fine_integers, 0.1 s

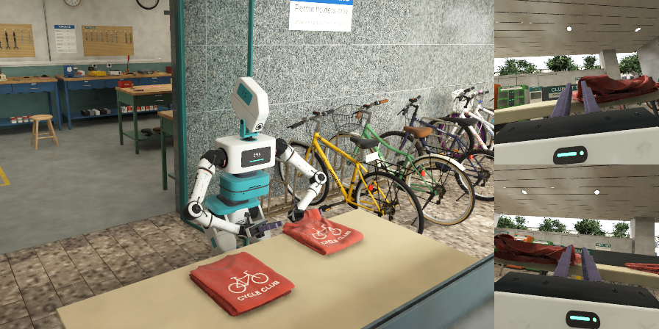R 509 -139 832, 87 18 46, 21 -98 0, 24. L 509 131 834, 86 -18 47, -21 -98 1, 24. Base. Camera 1959 -1408 1741, -77 57 -30, 59 81 2
50870,-13911,83211,-15324,-1549,-25316,2407,50940,13088,83352,15168,-1494,25312,2390,0,0,0

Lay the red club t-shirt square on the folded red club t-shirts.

50424,-14201,83864,-15815,-1213,-24635,2407,50065,13350,83193,15627,-1190,24907,2390,13,0,0
